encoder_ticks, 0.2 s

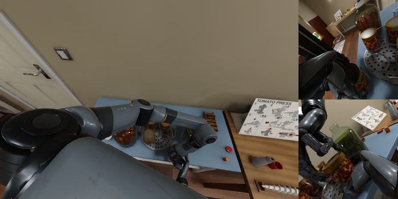R joints 22 27 -120 61 -67 -85 -124, 319 -67 60, 60 77 -22, 79 -61 0, 70, tips 17 4 124, 28 91 125, 6 91 124, -14 43 57. L joints 53 0 -81 52 -106 101 26, 322 -63 129, -1 1 -100, 77 -64 -2, 90, tips 17 6 124, 28 -99 124, 6 -100 125, -13 -40 66. Torso joints 847. Base. Head 25 53. Camera 118 31 833, 55 25 -80, 42 -91 0
2297,2361,686,2742,1286,1084,635,70,17,4,124,28,91,125,6,91,124,-14,43,57,2653,2046,1121,2634,839,3201,2338,90,17,6,124,28,-99,124,6,-100,125,-13,-40,66,847,0,0,2048,2331,2651

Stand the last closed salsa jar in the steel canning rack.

2297,2362,685,2742,1285,1084,637,55,21,44,117,27,72,124,6,72,121,-14,43,57,2603,2101,1189,2662,885,3145,2523,90,17,6,124,29,-99,124,6,-100,125,-13,-40,67,847,0,0,2048,2331,2651
